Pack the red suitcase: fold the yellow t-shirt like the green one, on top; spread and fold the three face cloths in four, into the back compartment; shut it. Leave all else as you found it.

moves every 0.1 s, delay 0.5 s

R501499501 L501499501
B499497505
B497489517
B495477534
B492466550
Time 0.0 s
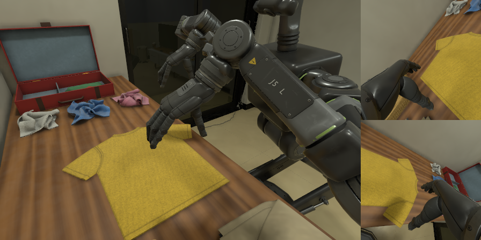C530 R498562425500600500402500483096t515488623i521606624m504606625r487607622l472604602e509524507 L499564343500600500598500517096t515512623i521394624m504394625r487393622l472396602e570554296

B491458561
B490452569
B490450572
B490452571
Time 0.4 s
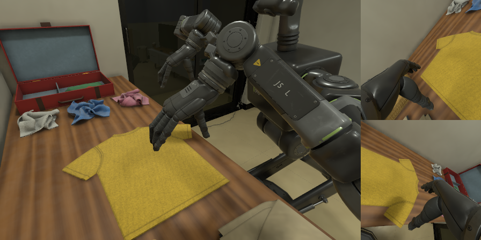C530 R498562423500600501402500480096t515488623i521606624m504606625r487607622l472604602e508524506 L502565342500600501598499520096t515512623i521394624m504394625r487393622l472396602e572554297

B491458562
B493465552
B495476536
B497487520
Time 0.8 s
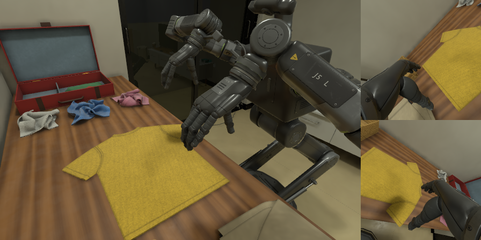C530 R501562423500600500407500463096t515488623i521606624m504606625r487607622l472604602e497524506 L519564344500600500593500537096t515512623i521394624m504394625r487393622l472396602e594553310

hold
hold
hold
hold
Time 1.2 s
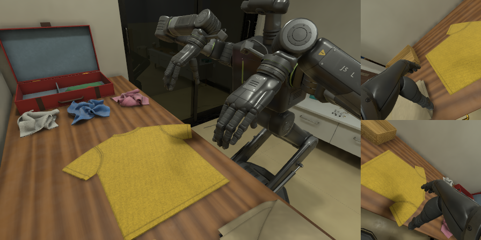C530 R504562423500600500415500448096t515488623i521606624m504606625r487607622l472604602e485524503 L535564348500600500585500552096t515512623i521394624m504394625r487393622l472396602e616554328

hold
hold
hold
hold
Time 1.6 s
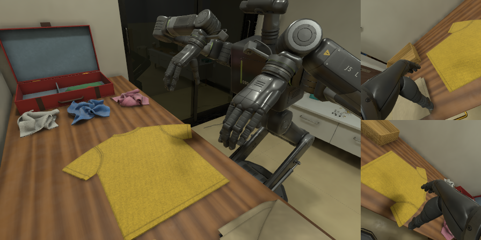C530 R504562422500600500416500446096t515488623i521606624m504606625r487607622l472604602e483524502 L536564347500600500584500554096t515512623i521394624m504394625r487393622l472396602e620554332

R493498510499503499500
R484496521499506499500
R473493534498509498500
R467492541498511498500
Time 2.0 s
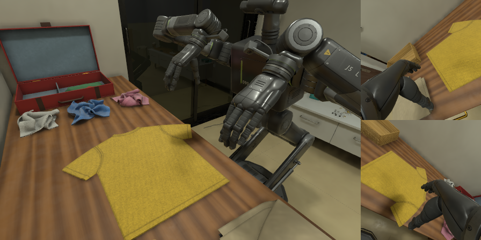C530 R504562422500600500416500446096t515488623i521606624m504606625r487607622l472604602e483524502 L537564347500600500584500554096t515512623i521394624m504394625r487393622l472396602e620554332

R464492545497513497500
R464492545498513497500
R464492544498513497500
R464491544498513497500
R465492544498513497500e512510540
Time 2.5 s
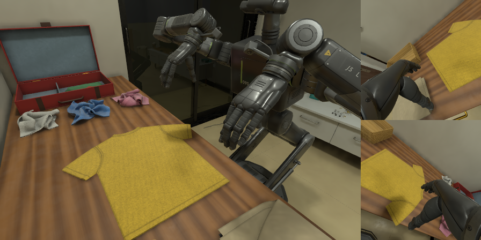C530 R499561428501600499413501452096t515488623i521606624m504606625r487607622l472604602e482525510 L537564347500600500584500554096t515512623i521394624m504394625r487393622l472396602e620554332

R465492544498513498500e514508538
R464492544498513498500
R464491544497513498500
R464491544497513497500
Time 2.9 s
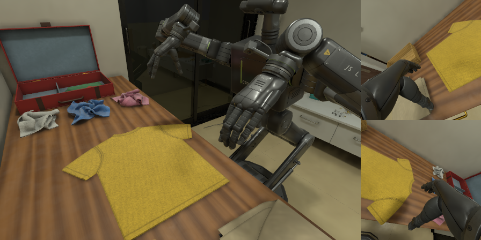C530 R485558445505600495405503467096t515488623i521606624m504606625r487607622l472604602e484530529 L537564348500600500584500554096t515512623i521394624m504394625r487393622l472396602e620554332

R465492544498513497500
R465492543498513498500
R465492543498513498500
R464491544498514498500
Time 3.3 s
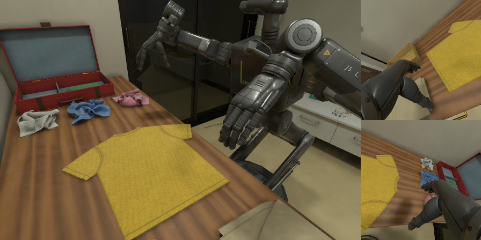C530 R471555462508599490401506485096t515488623i521606624m504606625r487607622l472604602e489534545 L537564348500600500584500554096t515512623i521394624m504394625r487393622l472396602e620554332

R465491543498513497500
R465492544498513498500e506500507
R465492544498513498500e505499506
R465491544498513498500e502498502
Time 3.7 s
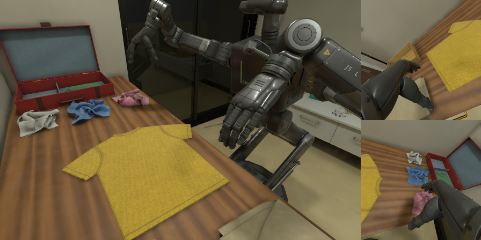C530 R458553477510599486400510500096t515488623i521606624m504606625r487607622l472604602e494539554 L537564348500600500584500554096t515512623i521394624m504394625r487393622l472396602e620554332

R466491542498513498500e499498498
R466492542498513498500e497495495
R465492543498514498500
R465491543498513498500
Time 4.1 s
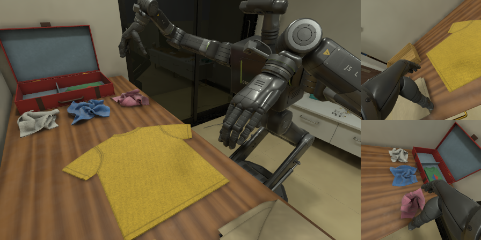C530 R442549496511597480403515519096t515488623i521606624m504606625r487607622l472604602e496540558 L537564348500600500584500554096t515512623i521394624m504394625r487393622l472396602e620554332

R466491543498513498500
R466490542498513498500
R466491541498513498500
R472492533498511499500
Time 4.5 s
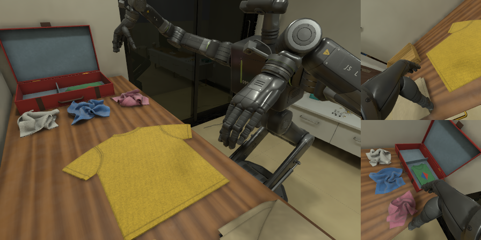C530 R430547511510596476408518534096t515488623i521606624m504606625r487607622l472604602e496539558 L537564348500600500584500554096t515512623i521394624m504394625r487393622l472396602e620554332

R481494523499508499500
R491495511
hold
hold
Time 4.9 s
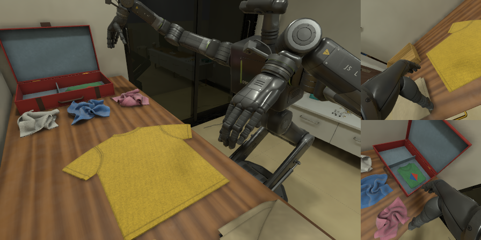C530 R414544531509595470417524550096t515488623i521606624m504606625r487607622l472604602e493535552 L536564348500600500584500554096t515512623i521394624m504394625r487393622l472396602e620554332

R501498499
hold
R504499494501499501500t500505501i500495501m500494500r500495500l500496502 L501500500t500495501i500505501m500506500r500506500l500504502
R510499484501496501500t500511501i500489501m500489500r500489500l500492504 L500503502t500489501i500511501m500511500r500511500l500508504
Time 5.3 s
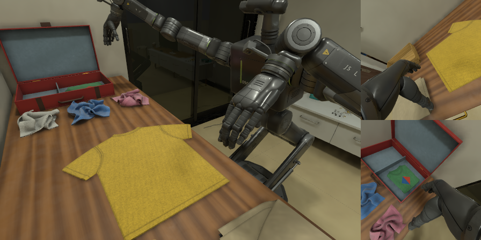C530 R405542541508594467424528559096t515488623i521606624m504606625r487607622l472604602e489527541 L536564348500600500584500554096t515512623i521394624m504394625r487393622l472396602e620554332

R519500473502492502500t500511501i500488501m500488500r500488500l500492504 L499507503t500489501i500512501m500512500r500512500l500508504
R526501463502489502500t500513500i500488500m500488500r500488500 L498510505t500487500i500512500m500512500r500512500
R532504457502487502500t500512500i500489500m500488500r500488500l501494503 L497511505t500488500i500511500m500512500r500512500l501506503
R533505454502486502500t500512500i500489500m500488500r500488500l501491503 L496511505t500488500i500511500m500512500r500512500l501509503
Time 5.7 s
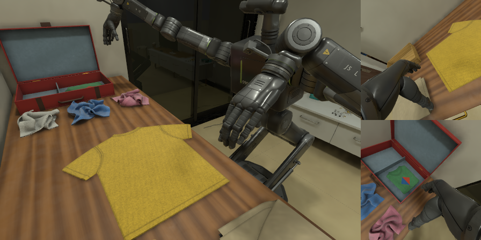C530 R405542541508594467424527559096t515488623i521606624m504606625r487607622l472604602e489527541 L536564348500600500584500554096t515512623i521394624m504394625r487393622l472396602e620554332

R534507454503486503500t500513500i500489500m500488500r500488500l500486502 L496512505t500487500i500511500m500512500r500512500l500514502
R534507454503486503500t500512500i500488500m500488500r500488500l500485501 L497512505t500488500i500512500m500512500r500512500l500515501
R535509456502486502500t500510500i500488500m500488500r500488500l500488500 L497513504t500490500i500512500m500512500r500512500l500512500
R535509456502485502500t500509500i500495500m500495500r500495500l500490500e504504506 L497513504t500491500i500505500m500505500r500505500l500510500
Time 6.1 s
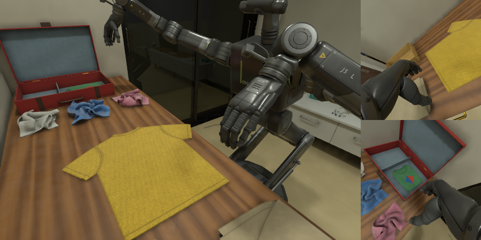C530 R411543532508595471418523552078t515500624i521593626m504594625r488594622l472596606e492533549 L536567349500600500584500554078t515500624i521407626m504406625r488406622l472404606e620555332

R535511457502485502500t500502500i500495500m500495500r500495500l500495500e503501504 L497513505t500498500i500505500m500505500r500505500l500505500
R535511456503485503500t500502500m500497500r500497500l500496500 L498512505t500498500m500503500l500504500
R535513458503486502500t500502500m500498500l500499500 L498513504t500498500m500502500l500501500
R535514458502486502500t501513497i500493498m500496499 L498512503t501487497i500507498m500503499
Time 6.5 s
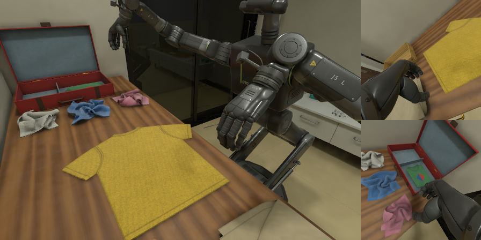C530 R423546515509597476409518538048t515515624i521578626m504579625r488579622l472582609e494539555 L534572351500600500584500554048t515485624i521422626m504421625r488421622l472418609e619557332

R536515459502485502500t500502500i500498500m500499500 L498512504t500498500i500502500m500501500
R536515460502485503500i500501500 L498512504i500499500
R536516461503485503500 L498513504
R536517461503486503500 L499514503
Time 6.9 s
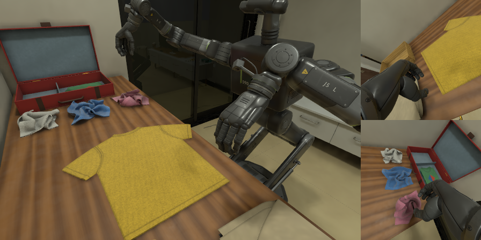C530 R437551498510598482403514519034t515522624i521571626m504571625r488571622l472573609e495540557 L532577353500600500584500554034t515478624i521429626m504429625r488429622l472427609e618559332

R536518461503486502500e490496485 L499513503
R536518462503485502500 L499512503
R537519462503485503500 L499513503
R536520462503485503500 L500514503
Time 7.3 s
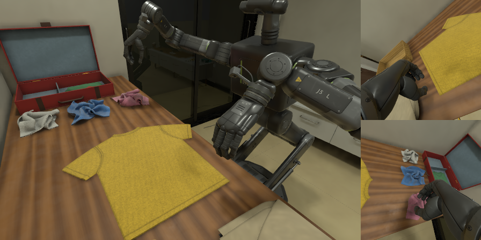C530 R450557482510599488400510500026t515527624i521567625m504569625r488570622l472572609e494541555 L531582354500600500584500554026t515473624i521433625m504431625r488430622l472428609e617561332

R536520463502486502500 L500513502
R537519464501488502500 L499513503
R539519466501491502500e487496465 L499513502
R539520467500493502500e488496461 L499513503
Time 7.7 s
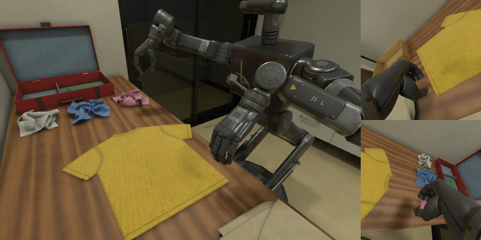C530 R464564466508600494402506481029t515525624i521569625m504569625r488570622l472572609e490540549 L530588355500600500584500554030t515475624i521431625m504431625r488430622l472428609e617563332

R540522468500493501500e489498458 L500513502
R540524469500493501500e490501455 L500513502
R537527472500493501500 L500514502
R535532475500492502500 L500513502
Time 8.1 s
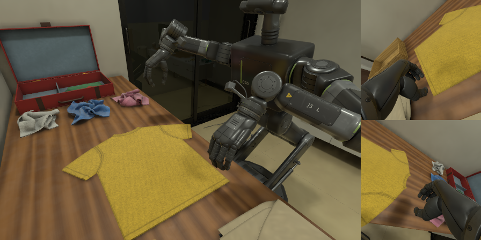C530 R478573452505600499407504463029t515525624i521569625m504569625r488570622l472572609e485539538 L530593356500600500584500554030t515475624i521431625m504431625r488430622l472428609e618566333

R526540482500493502500 L500513503
R516547489 L500513502e502502501
R506546496499498500500 L500512502
R502537500 L499508501
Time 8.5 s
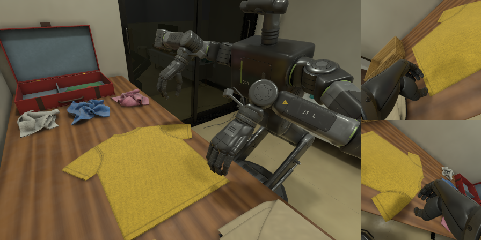C530 R493581439502600500411502454029t515525624i521569625m504569625r488570622l472572609e480538522 L529599357500600500584500554030t515475624i521431625m504431625r488430622l472428609e618568333

R500522501 L500505502
R500509501
hold
hold
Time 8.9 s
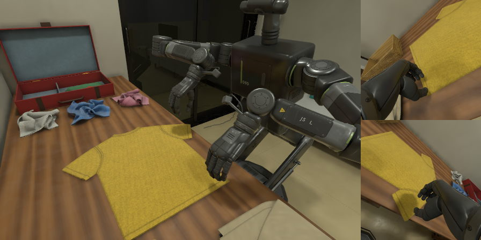C530 R504597430500600500416500446030t515525624i521570625m504569625r488570622l472572609e478545508 L529605357500600500584500554030t515475624i521431625m504431625r488430622l472428609e619570333

hold
hold
R500498501
L501498501
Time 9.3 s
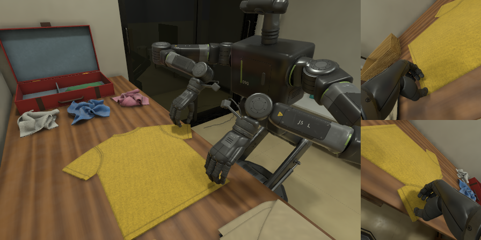C530 R504608430500600500416500446030t515525624i521570625m504569625r488570622l472572609e477551507 L529608358500600500584500554030t515475624i521431625m504431625r488430622l472428609e619571334

hold
R501498501
L500498501
hold
R500500501
R500501501 L500501501
R500504501 L500503501
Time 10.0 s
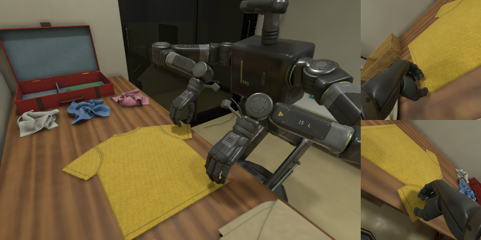C530 R504608430500600500416500446030t515525624i521570625m504569625r488570622l472572609e477551507 L529608358500600500584500554030t515475624i521431625m504431625r488430622l472428609e619571334

R501506501 L500507501
R501508501 L500508500
R501509501 L501509501
R500509501 L501508501
R500507501 L501507501
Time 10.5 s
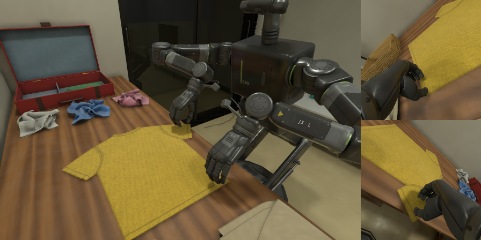C530 R504608430500600500416500446030t515525624i521570625m504569625r488570622l472572609e477551507 L529608358500600500584500554030t515475624i521431625m504431625r488430622l472428609e619571334

R500505501 L500504500
L500502501
hold
Rm500501500 L500500501m500499500
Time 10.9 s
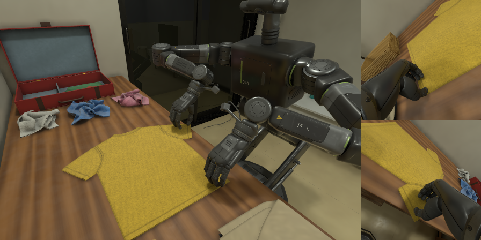C530 R504611430500600500416500446030t515525624i521570625m504569625r488570622l472572609e477553507 L529611358500600500584500554030t515475624i521431625m504431625r488430622l472428609e619572334

hold
hold
R500501501 L500501501
R500502501
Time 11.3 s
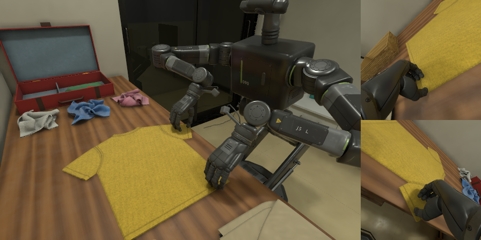C530 R504613430500600499416500446030t515524624i521569625m504569625r488570622l472572609e477555507 L529613358500600500584500554030t515475624i521431625m504431625r488430622l472428609e620573334

L501502501
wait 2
R500502501t500505500i500496500m500496500r500495500l500495500 L500501500t500495500i500504500m500504500r500505500l500505500
R499502500 L499501500
R498501500i500496500m500496500r500495500l500495500 L498501499t500495500m500504500r500505500l500505500
R498501499t500505500i500495500m500496500r500495500l500495500 L498500499t500495500i500504500m500504500r500505500l500505500
R498501499t500505500i500495500m500496500r500495500l500495500 L498500499i500504500m500504500r500505500l500505500
R498501499t500505500i500495500m500496500r500495500l500495500 Lt500495500m500504501r500505500l500505500
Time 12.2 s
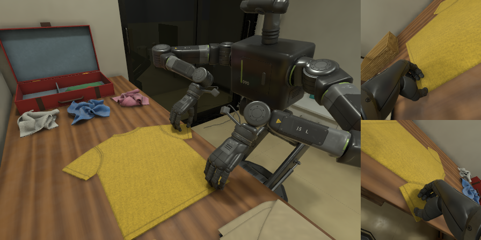C530 R504613430500600499416500446030t515524624i521569625m504569625r488570622l472572609e478555507 L529613357500600500584500554030t515476624i521431625m504431625r488430622l472428609e620573334

R498501500t501506500i500495500m500496500r500495500l500495500 L498500500t500495500i500504501m500504501r500505500l500505500
R498501500t501506500i500495500m500496500r500495500l500495500 L498500499t500495500i500504500m500504500r500505500l500505500
R498501500t500506500i500495500m500496500r500495500l500494500 L498501499t500495500i500505500m500505500r500505500l500505500
R498501500t500506500i500494500m500496501r500494500l500494500 L499501499t500495500i500506500m500505500r500505500l500506500
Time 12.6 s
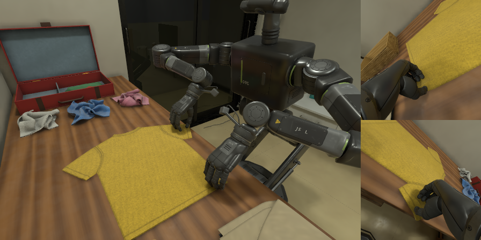C530 R503613430500600500416500446023t515528625i521566625m504565625r488565622l472567609e477555507 L528613357500600500584500554021t515471625i521435625m504435625r488435622l472433609e619573334

Rt500506500i500494500m500496501r500494500l501494500 Lt500495500m500505500r500505500l500506500
R499502500t500507499i500494499m500495500r500494500l501494500 Lt500494500i500505500m500505500r500505500l501506500
Rt500507500i500493499m500494500r500494500l501495500 Lt500493500i500507500m500505500r500506500l501506500
R500502501t500508499i500493498m500494499 Lt500492499i500507499m500505500r500505500
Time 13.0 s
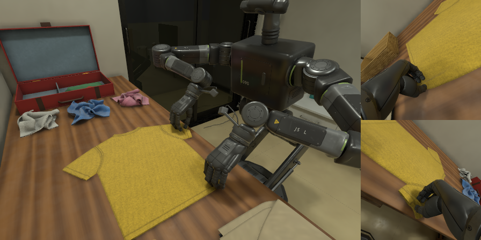C530 R502613429500600500416500446011t515533625i521559626m504560625r488558622l472560609e477555507 L527613356500600500584500554010t515465625i521440626m504441625r488442622l472440609e618574334

Rt500503499m500494499 Lt500497498i500508498m500506499
Rt501511496i499493498m500497498 Lt500489496i500506498m500503498
Rt503525490i498487495m501494496 Lt502474490i499513494m500507496
Rt505537482i497480491m501491495 Lt504461482i498518491m501509494
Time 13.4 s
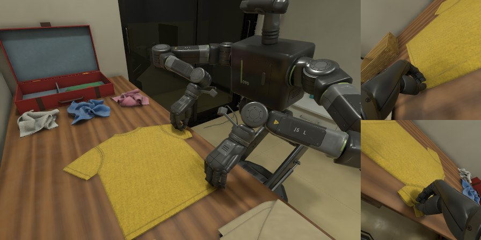C530 R502613429500600499416500446001t515538625i521554626m504555626r487551622l472553609e477555507 L526613356500600500584500554001t515462625i521445626m504446626r488448622l472447609e618574334

Rt506541478i497478489m501490494 L501501501t504458479i497521490m501510495
hold
Lm501510495
Ri496479490
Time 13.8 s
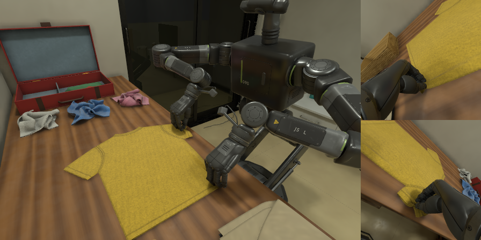C530 R502613428500600499416500446000t515538626i522552626m504551626r487547622l473549609e477555507 L526613356500600500584500554000t515463626i521448626m504450626r488453622l473451609e618574334

hold
hold
R500498501 L501499501
R499493501 L501497501
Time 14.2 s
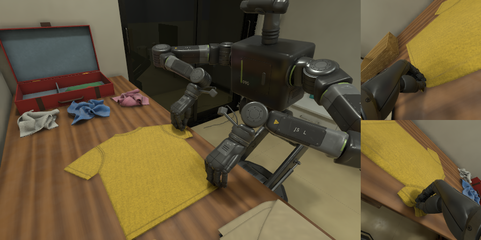C530 R502613428500600499416500446000t514541625i523551626m505552625r488547622l473549609e477555507 L526613356500600500584500554000t516458625i522446626m504450625r488453622l473451609e618574334

R498487500 L500494500
R497483499 L500491500
R496481497 L499489500
R495482497 L498489500
R493483496 L497489499
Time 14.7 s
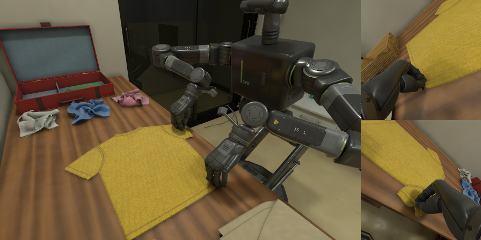C530 R502613429500600500416500446000t514541625i522551626m505552625r488547622l473549609e477555507 L526613356500600500584500554000t515455624i523448626m504448626r488453622l473451609e618574334

R492484496 L497490498
R491485495 L496491498
R491485494 L495492497
R492489495 L496493498
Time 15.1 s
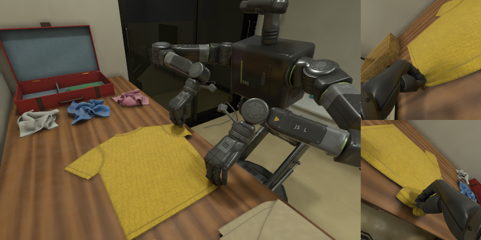C530 R500607428500600500416500446000t514541625i522551626m505552625r488547622l473549609e477551508 L526610356500600500584500554000t514453624i523449626m504447627r488453622l473451609e618573334

R494492497 L498495499
L499497500
hold
R500499501
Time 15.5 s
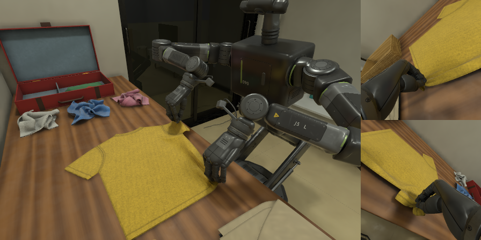C530 R497601426500600500416500446000t514541625i522551626m505552625r488547622l473549609e478548508 L525607355500600500584500554000t514453624i523449626m504447627r488453622l473451609e616572334

hold
hold
hold
R496495498501500499500 L499498500500500499500
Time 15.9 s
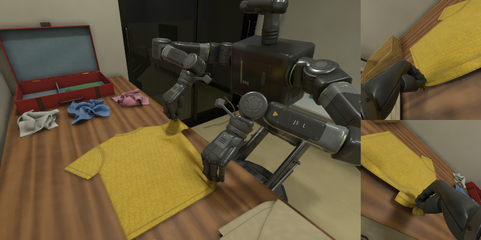C530 R495598424500600500416500446000t514541625i522551626m505552625r488547622l473549609e478546508 L523605354500600500584500554000t514453624i523449626m504447627r488453622l473451609e615571334

R491491495502500497500 L497496498502500497500
R485487490503500495500 L494495496503500494500
R481486488504500494500 L493494496504500493500
R478485486504500493500 L492495496505500493500
R477487486504500493500 L492495496505500493500
R476490485505500493500 L492496495505500492500m501513493e483493501
R476493485505500493500 L492497496504500492500
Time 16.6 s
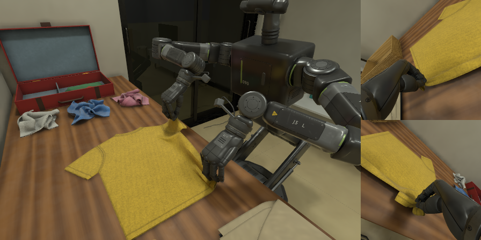C530 R493597423502600501416502446000t514541625i522551626m505552625r488547622l473549609e478545508 L523605354502600501584498554000t514453624i523449626m504447627r488453622l473451609e614571334

R476497485504500493500 L492498495504500493500
R475500484504500493500 L492499496505500493500
R475504485504500493500 L492499495505500493500
R476506485505500493500 L493500495505500492500
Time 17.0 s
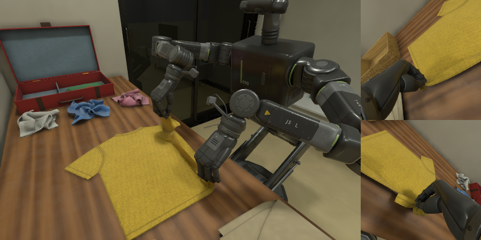C530 R485592418511599507417513446000t514541625i522551626m505552625r488547622l473549609e478543505 L520603352511599508583486554000t514453624i523449626m504447627r488453622l473451609e608569334

R476509485504500493500 L492501496505500492500
R476510485504500494500 L492502496504500492500
R477512486504500494500 L491502495504500493500
R478513486504500495500 L492503495504500493500
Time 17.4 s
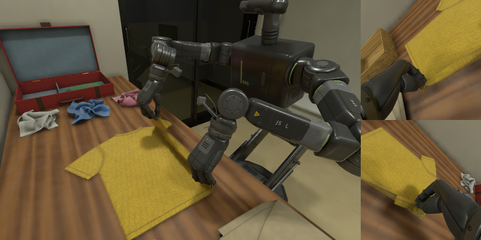C530 R477590413520597513418523447000t514541625i522551626m505552625r488547622l473549609e479543498 L517603350521597513581476553000t515453624i523449626m505447627r488453622l473451609e601567335

R479515487503500496500 L491505494505500493500
R481517489502501497500 L491506494505500493500
R483520490502501497500 L490508495504500493500
R484520491502500497500 L491508496503500494500
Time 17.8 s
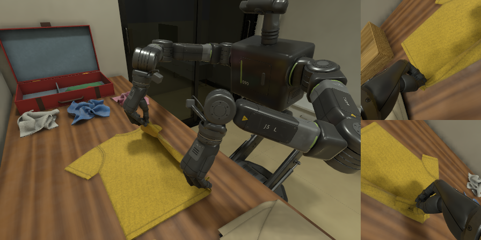C530 R466594406530593519422536449000t514541625i522551626m505552625r488547622l473549609e480545488 L514603348532592521578462550000t515452624i523448626m505447627r488453622l473451609e594566337

R488517493 L494508497502500496500
R492512496501500499500 L496505498502500497500
R497506499 L498502499
hold
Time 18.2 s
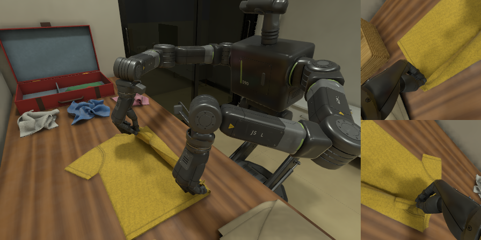C530 R458600400537590524425544451000t514541625i522551626m505553625r488547622l473549609e484548476 L511605346541587527573451547000t515452623i523449626m506446627r488453622l473451609e586566340

Rt506538479 L501499501
hold
hold
hold
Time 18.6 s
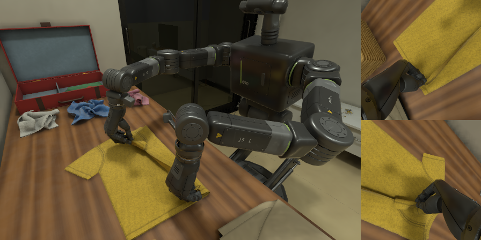C530 R452607397540588526426548452000t514541625i522551626m505553625r488547622l473549609e489552466 L508609344547583530570444545000t515451623i523449626m506446627r488453622l473451609e580566343

hold
R502499502
hold
hold
